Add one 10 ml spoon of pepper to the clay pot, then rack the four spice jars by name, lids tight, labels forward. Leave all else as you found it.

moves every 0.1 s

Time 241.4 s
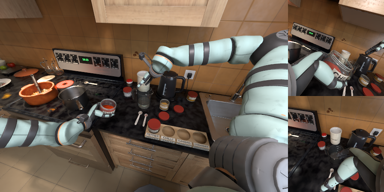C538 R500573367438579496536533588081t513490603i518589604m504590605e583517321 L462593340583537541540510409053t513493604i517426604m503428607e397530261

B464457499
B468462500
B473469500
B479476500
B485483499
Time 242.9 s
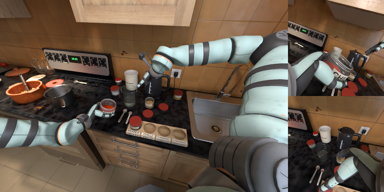C538 R500573367439579496536533588081t513490603i518589604m504590605e586517320 L462593340583537541540510409053t513493604i517426604m503428607e401530261

hold
hold
L501498498
hold
hold
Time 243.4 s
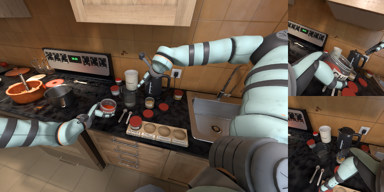C538 R500573367439579496536533588081t513490603i518589604m504590605e586517320 L462593340583537541540510409053t513493604i517426604m503428607e401530261

hold
hold
hold
hold
hold
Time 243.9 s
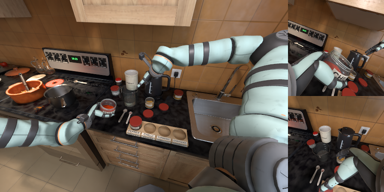C538 R500573367439579496536533588081t513490603i518589604m504590605e586517320 L462593340583537541540510409053t513493604i517426604m503428607e401530261

hold
hold
hold
hold
hold
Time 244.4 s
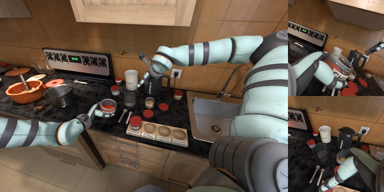C538 R500573367439579496536533588081t513490603i518589604m504590605e586517320 L462593340583537541540510409053t513493604i517426604m503428607e401530261

hold
hold
hold
hold
hold
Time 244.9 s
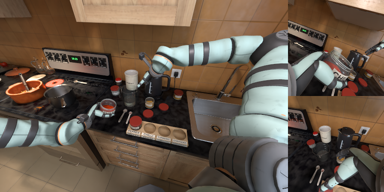C538 R500573367439579496536533588081t513490603i518589604m504590605e586517320 L462593340583537541540510409053t513493604i517426604m503428607e401530261

hold
hold
hold
hold
hold
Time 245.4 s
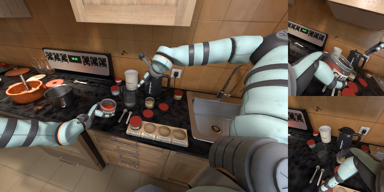C538 R500573367439579496536533588081t513490603i518589604m504590605e586517320 L462593340583537541540510409053t513493604i517426604m503428607e401530261

hold
hold
hold
hold
hold
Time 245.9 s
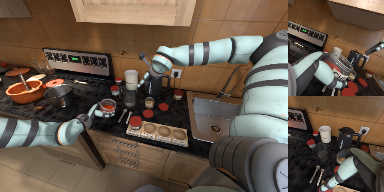C538 R500573367439579496536533588081t513490603i518589604m504590605e586517320 L462593340583537541540510409053t513493604i517426604m503428607e401530261

hold
hold
hold
hold
hold
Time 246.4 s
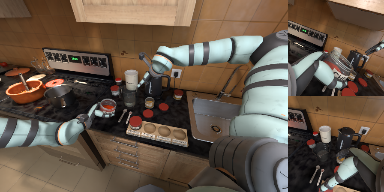C538 R500573367439579496536533588081t513490603i518589604m504590605e586517320 L462593340583537541540510409053t513493604i517426604m503428607e401530261

R507505504501500495500
R515514512501499490500 L499498498500501500500
R523524519502498486500 L499498498500502500500
R528531523503498482500 L499499498499502500500
R531535525503498481500 L499499498499502500500
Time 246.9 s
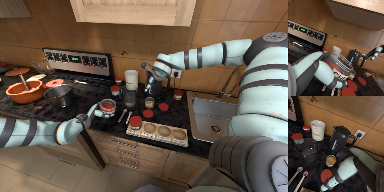C538 R512586377459591497539521590081t513490603i518589604m504590605e584518323 L462593339584538538538509408053t513493604i517426604m503428607e401530261

R532536524502497483500 L499498498500502500500
R532537522502496485500 L500498497500502500500
R532538521503496486500 L500498497499502500500
R532539520502496488500 L500498497499502500500
R531540519502496489500 L499498497500502500500
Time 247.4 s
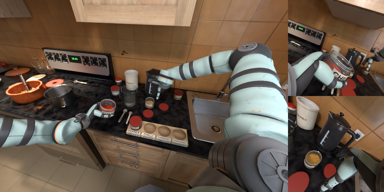C538 R530609389485599497536508593081t513490603i518589604m504590605e580525328 L462593339586538535535508407053t513493604i517426604m503428607e400530260

R531541519502496490500 L499498498500502500500
R530540518502496490500 L499498498499502500500
R525532514502497492500 L499498498499502500500
R517522509502498495500
R508510504502499497500
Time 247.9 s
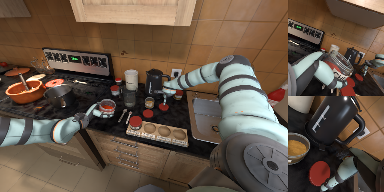C538 R544627398500600499531501595081t513490603i518589604m504590605e577535332 L462593338587539532532507405053t513493604i517426604m503428607e399530259

R502501500 L500498497
hold
R500498498500500500500
hold
hold
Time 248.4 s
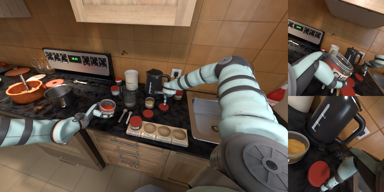C538 R544627398500600500531500595081t513490603i518589604m504590605e576535333 L462593338587538532532507405053t513493604i517426604m503428607e399530259

hold
hold
hold
hold
hold
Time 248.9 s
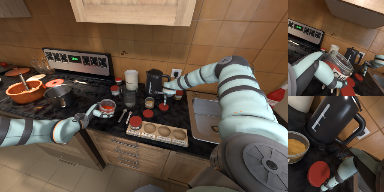C538 R544627398500600500531500595081t513490603i518589604m504590605e576535333 L462593338587538532532507405053t513493604i517426604m503428607e399530259

hold
hold
hold
hold
hold
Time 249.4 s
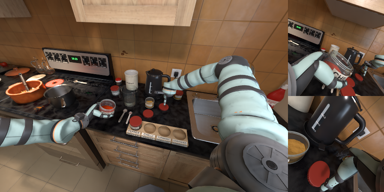C538 R544627398500600500531500595081t513490603i518589604m504590605e576535333 L462593338587538532532507405053t513493604i517426604m503428607e399530259

hold
hold
hold
hold
hold
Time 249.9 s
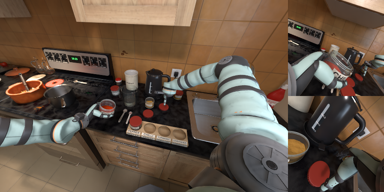C538 R544627398500600500531500595081t513490603i518589604m504590605e576535333 L462593338587538532532507405053t513493604i517426604m503428607e399530259

hold
hold
hold
hold
hold
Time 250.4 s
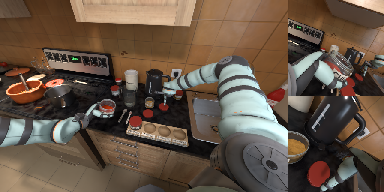C538 R544627398500600500531500595081t513490603i518589604m504590605e576535333 L462593338587538532532507405053t513493604i517426604m503428607e399530259

hold
hold
hold
hold
hold
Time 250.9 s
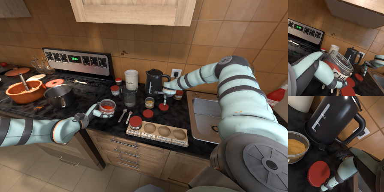C538 R544627398500600500531500595081t513490603i518589604m504590605e576535333 L462593338587538532532507405053t513493604i517426604m503428607e399530259

hold
hold
hold
hold
hold
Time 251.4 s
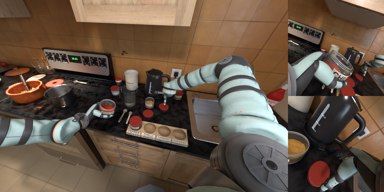C538 R544627398500600500531500595081t513490603i518589604m504590605e576535333 L462593338587538532532507405053t513493604i517426604m503428607e399530259

hold
hold
hold
hold
hold
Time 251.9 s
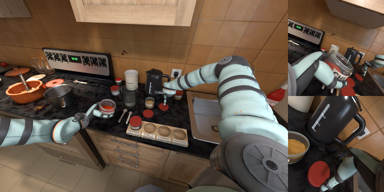C538 R544627398500600500531500595081t513490603i518589604m504590605e576535333 L462593338587538532532507405053t513493604i517426604m503428607e399530259

hold
hold
hold
hold
hold
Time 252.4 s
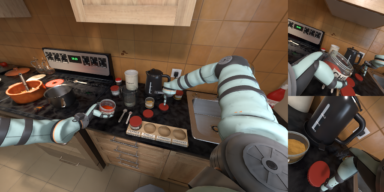C538 R544627398500600500531500595081t513490603i518589604m504590605e576535333 L462593338587538532532507405053t513493604i517426604m503428607e399530259

hold
hold
hold
hold
hold
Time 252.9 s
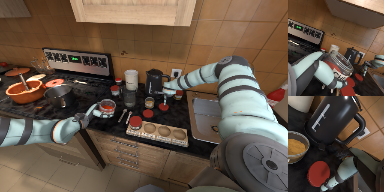C538 R544627398500600500531500595081t513490603i518589604m504590605e576535333 L462593338587538532532507405053t513493604i517426604m503428607e399530259

hold
hold
hold
hold
hold
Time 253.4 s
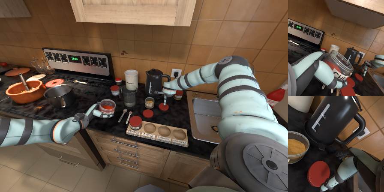C538 R544627398500600500531500595081t513490603i518589604m504590605e576535333 L462593338587538532532507405053t513493604i517426604m503428607e399530259

hold
hold
hold
hold
hold
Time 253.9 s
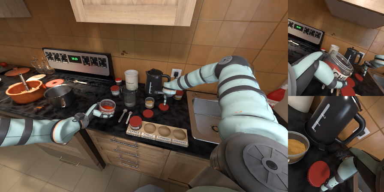C538 R544627398500600500531500595081t513490603i518589604m504590605e576535333 L462593338587538532532507405053t513493604i517426604m503428607e399530259

hold
hold
hold
hold
hold
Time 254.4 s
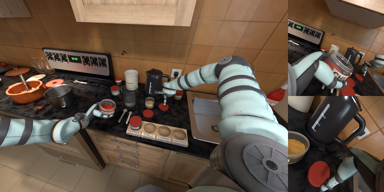C538 R544627398500600500531500595081t513490603i518589604m504590605e576535333 L462593338587538532532507405053t513493604i517426604m503428607e399530259

hold
hold
hold
hold
R497511497
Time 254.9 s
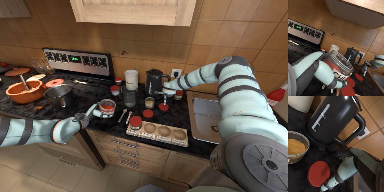C538 R544628398500600500531500595081t513490603i518589604m504590605e576535333 L462593338587538532532507405053t513493604i517426604m503428607e399530259

R494524496
R494527497
R498525498
R500520498
R499514498
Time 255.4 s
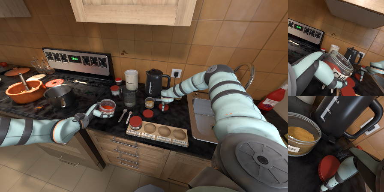C538 R543642397500600500531500595081t513490603i518589604m504590605e571544336 L462593338587538532532507405053t513493604i517426604m503428607e399530259

R500505498
R500500497
R500500498m500499501
hold
Rm499498501
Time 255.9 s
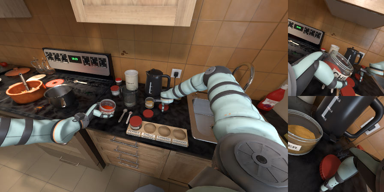C538 R543643398500600501531499595081t513490603i518589604m504591605e571546337 L462593338587538532532507405053t513493604i517426604m503428607e399530259

hold
Rm499498501
hold
hold
hold
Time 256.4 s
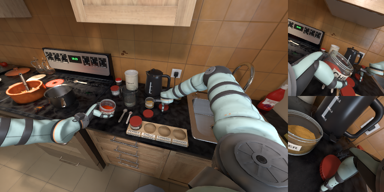C538 R543643398500600501531499595081t513490603i518589604m503591605e571546337 L462593338587538532532507405053t513493604i517426604m503428607e399530259

Rm500497501
hold
hold
hold
hold
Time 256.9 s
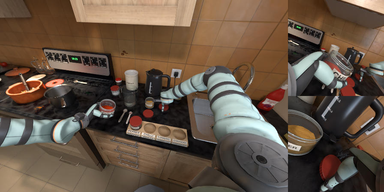C538 R543643398500600501531499595081t513490603i518589604m503590605e571546337 L462593338587538532532507405053t513493604i517426604m503428607e399530259

hold
hold
Rm500497502
hold
hold
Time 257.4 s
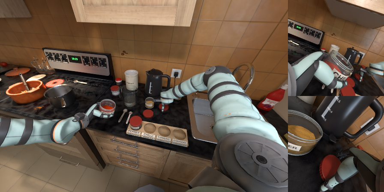C538 R543642398501600501531499595081t513490603i518589604m503590606e571546337 L462593338587538532532507405053t513493604i517426604m503428607e399530259

Rm500496501
hold
hold
hold
hold
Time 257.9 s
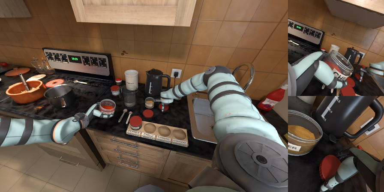C538 R543642398501600501531499595081t513490603i518589604m503590606e571546337 L462593338587538532532507405053t513493604i517426604m503428607e399530259

Rm500497500
hold
hold
hold
R500500498m500496501
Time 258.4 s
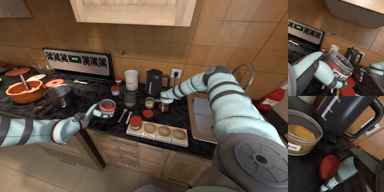C538 R543643398501600501531499595081t513490603i518589604m504590605e571546337 L462593338587538532532507405053t513493604i517426604m503428607e399530259

hold
hold
hold
hold
hold
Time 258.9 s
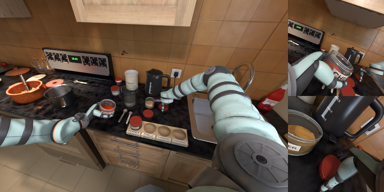C538 R543643398500600501531499595081t513490603i518589604m504590605e571546337 L462593338587538532532507405053t513493604i517426604m503428607e399530259

hold
Rt500507501i500495501m500495500
Rt500509501i500490501m500494500
Rt499508501i500491501
Rt499506501i500493501m500493501
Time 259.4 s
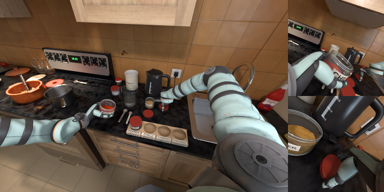C538 R543643398500600501531499595076t513496604i518581605m504588604e571546337 L462593338587538532532507405053t513493604i517426604m503428607e399530259

Rt500501500i500499500m500493501
Rm500493501
Rm500493501
Rm500493501
hold
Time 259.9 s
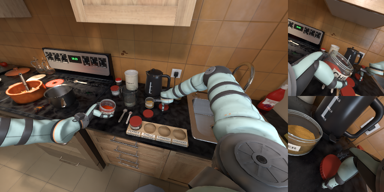C538 R543643398500600501531499595076t513496604i518581605m504586604e571546337 L462593338587538532532507405053t513493604i517426604m503428607e399530259

hold
Rm500493501
hold
hold
Rt500509501i500493501m500496501
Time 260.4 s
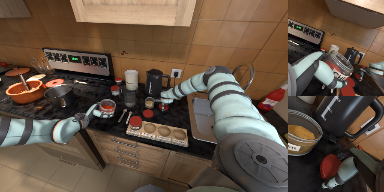C538 R543643398500600501531499595075t513496604i518581605m504585605e571546337 L462593338587538532532507405053t513493604i517426604m503428607e399530259

Rt500527501i499482501m500491501
Rt502542496i499472499m500485500
R500499498t503546493i499468498m500482500
R500492498t504545492i499466497
R500481498
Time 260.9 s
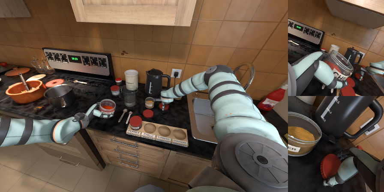C538 R543640397500600500531500595068t513501605i518581605m503581605e571545336 L462593338587538532532507405053t513493604i517426604m503428607e399530259

R497467496500498500500
R492456493500496499500
R479455486499490496500
R466459478498483493500
R457464473498478492500e495482497
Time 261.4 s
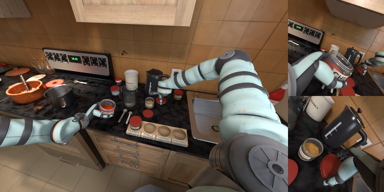C538 R531619391507600500511499599068t513501605i518581605m503581605e574531333 L462593338587538532532507405053t513493604i517426604m503428607e399530259

R453467472499476491500
R452467471500476491500
R452467469501476491500
R453467469501476492500
R453467469502476493500
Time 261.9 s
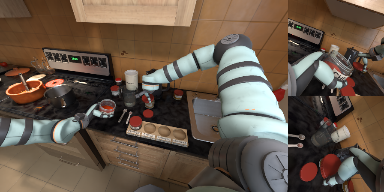C538 R506602375522597509466500594068t513501605i518581605m503581605e567520331 L462593338587538532532507405053t513493604i517426604m503428607e399530259

R454466468503476496500
R457466467503476499500
R460465466502476504500
R462464465500476508500
R465463465497477513500
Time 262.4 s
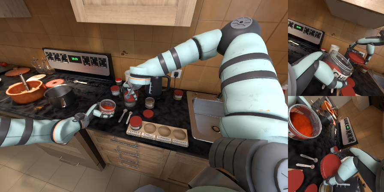C538 R483583357510597521428493569068t513501605i518581605m503581605e563511328 L462593338587538532532507405053t513493604i517426604m503428607e399530259

R468462464494477518500
R470462464491477521500
R472465465488478521500e515506498
R474483472489482517500e504508503
R477503481492488512500e494512509
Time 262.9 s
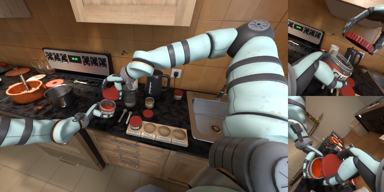C538 R466569339473596501412475540068t513501605i518581605m503581605e570513326 L462593338587539532532507405053t513493604i517426604m503428607e399530259

R483513489495494507500
R491514496498498503500
R497509498
hold
hold
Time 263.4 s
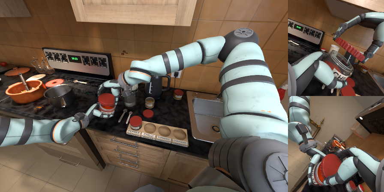C538 R463574337469595497412472538068t513501605i518581605m503581605e568517329 L462593338587538532532507405053t513493604i517426604m503428607e399530259

hold
R500508498502501501500
R499516498504501503500
R498515498503501502500
R497511499i498465496m501486499
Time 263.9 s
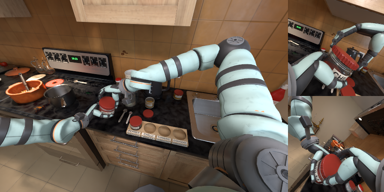C538 R462580337467594501413469538068t513501605i518581605m503581605e568522332 L462593338587538532532507405053t513493604i517426604m503428607e399530259

R497507498
R498504497
R499502498
R499501498500501500500
R499500498497509500500
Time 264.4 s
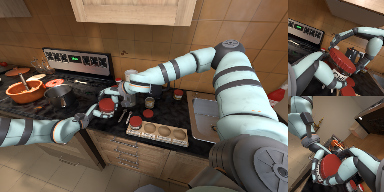C538 R461582337467594502414469540068t513500605i518581605m503581605e566525333 L462593338587538532532507405053t512493604i517426604m503428607e399531259

R499500499493520500500
R499501499489531499500
R499501498486540498500e470492503
R498500498485544498500
R498499498485545499500
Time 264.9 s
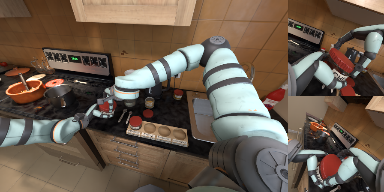C538 R461582337469595500459486590068t512500605i518580605m503581605e555523334 L462593338587538532532507405053t512493604i517426604m503428607e399531259

R499499498485545499500
R499500499484545499500
R500500499484545499500
R500499499485545499500
R500499499485545499500
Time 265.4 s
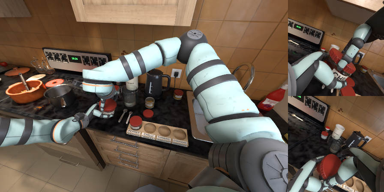C538 R461582337469595498541515590068t512500605i518580605m503581605e537519332 L462593338587538532532507405053t512493604i517426604m503428607e399530259

R500499499485545499500
R500499499485545499500
R500499499485545499500t506544492
R500499499485545498500
R500499499485545498500
